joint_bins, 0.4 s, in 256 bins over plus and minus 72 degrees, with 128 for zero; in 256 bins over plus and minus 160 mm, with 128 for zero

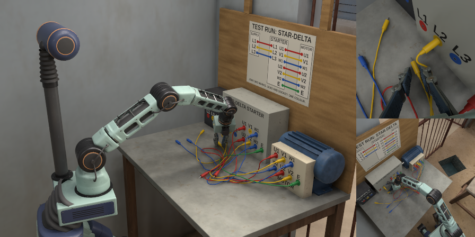R joints 0 52 17 65 18 54 -77, 683 239 25, 11 49 -86, 98 -22 -1, 24. Torso joints 213. Base. Camera -121 -1508 949, 29 88 -38, 95 -32 -1

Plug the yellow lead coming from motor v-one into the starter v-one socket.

128 129 128 126 127 130 127 44 128 128 128 128
